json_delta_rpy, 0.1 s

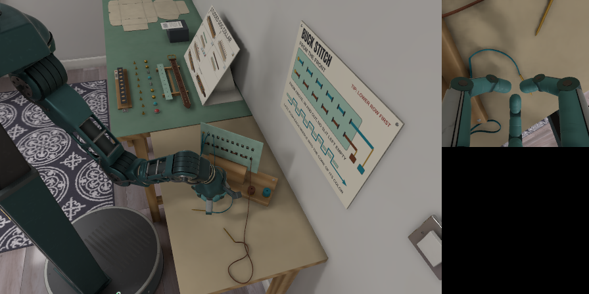R 235 -445 40, 0 -1 -100, -89 45 -1, 16, tips 0 -16 137, 14 8 136, -14 8 136. Base. Camera -194 -753 889, 56 37 -74, 59 -81 4

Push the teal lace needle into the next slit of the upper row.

{"arm": {"position": {"x": -4.1, "y": 5.6, "z": -2.4}}}
